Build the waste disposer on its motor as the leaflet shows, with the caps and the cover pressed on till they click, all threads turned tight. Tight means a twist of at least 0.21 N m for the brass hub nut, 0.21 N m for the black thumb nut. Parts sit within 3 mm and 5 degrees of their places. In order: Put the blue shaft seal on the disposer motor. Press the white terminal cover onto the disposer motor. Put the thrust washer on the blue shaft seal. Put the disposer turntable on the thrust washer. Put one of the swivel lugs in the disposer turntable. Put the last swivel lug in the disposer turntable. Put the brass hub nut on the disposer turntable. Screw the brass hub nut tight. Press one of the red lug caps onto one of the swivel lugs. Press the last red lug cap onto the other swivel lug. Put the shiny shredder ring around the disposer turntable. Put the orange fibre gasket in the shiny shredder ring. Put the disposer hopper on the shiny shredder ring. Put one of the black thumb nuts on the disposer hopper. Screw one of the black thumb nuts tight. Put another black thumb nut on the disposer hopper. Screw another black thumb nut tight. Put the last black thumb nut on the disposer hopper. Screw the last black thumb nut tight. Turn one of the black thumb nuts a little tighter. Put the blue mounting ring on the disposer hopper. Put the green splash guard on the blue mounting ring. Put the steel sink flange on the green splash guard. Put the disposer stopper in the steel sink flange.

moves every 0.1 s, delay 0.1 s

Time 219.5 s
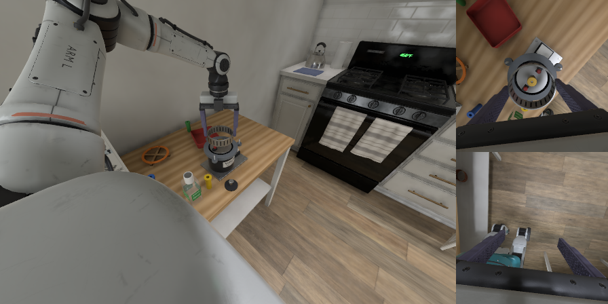C542 R582552237500600500571500429128e608496167 L496593383499600500600501500110e446497336 E545542

L499507500
L500502500
hold
hold
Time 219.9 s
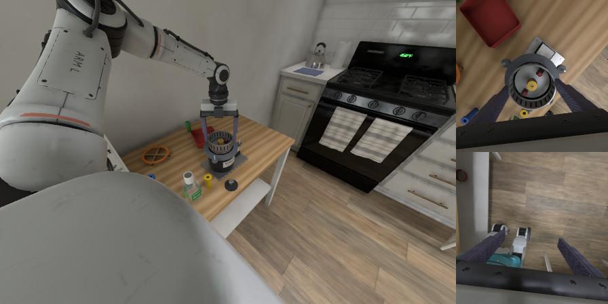C542 R582552237500600500571500429128e609496167 L496599383500600500600500500110e446499337 E545542

hold
L500499500
L500501500501500499500
L500502500
L500502500
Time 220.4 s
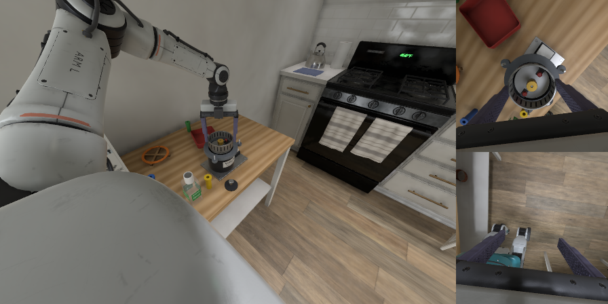C542 R582552237500600500571500429128e609496167 L496599383501600501600499499110e446499337 E545542

L500503500
L501504500
L500505500
L500505500
